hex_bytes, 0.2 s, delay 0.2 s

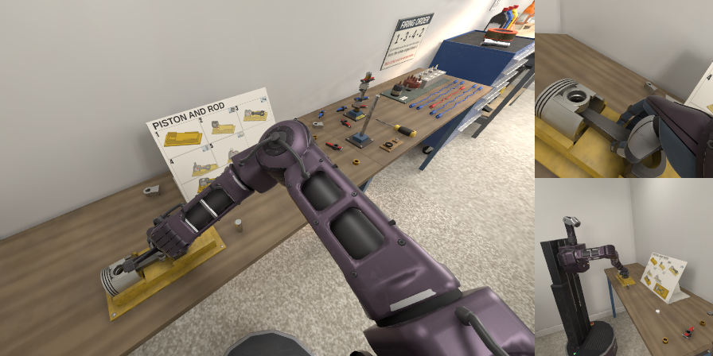R -283 514 219, -22 96 -19, -62 1 78, 20, tips 12 22 104, 20 53 105, 2 54 105, -8 29 54, -16 30 49. Base. Camera 568, 0 72 69, 100 0 0

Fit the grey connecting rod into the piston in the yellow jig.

800800800800800800F0F800800800800800800800800800800800800800800800800800800
